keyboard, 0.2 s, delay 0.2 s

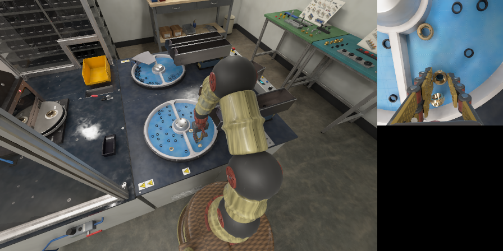R 70 868 510, 0 100 -1, 94 0 33, 29. Base. Camera 898, 0 81 58, 100 0 0

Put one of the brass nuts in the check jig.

> d4 r12 s9 x8
